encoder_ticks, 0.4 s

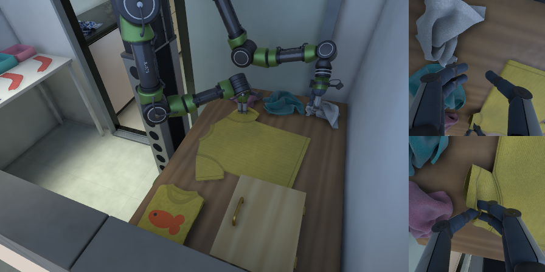R joints -46 -10 108 41 -69 119, 284 114 47, 0 17 -98, 19 -97 -17, 0, tips 0 -5 142, 12 7 144, -12 7 144. L joints 4 17 88 40 -97 106, 582 186 102, 0 0 -100, 21 -98 0, 31, tips 0 24 145, 12 -24 146, -12 -24 146. Torso joints 674. Base. Camera 632 -799 813, -39 61 -69, 87 48 -7
1522,1932,3282,2516,1265,3406,0,0,-5,142,12,7,144,-12,7,144,2093,2245,3049,2500,949,3253,31,0,24,145,12,-24,146,-12,-24,146,674,0,0,2048

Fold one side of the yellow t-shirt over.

1603,1872,3330,2655,1275,3285,0,0,11,133,12,-7,138,-12,-5,138,2039,2256,3008,2498,972,3235,29,0,22,145,12,-23,146,-12,-23,146,674,0,0,2048
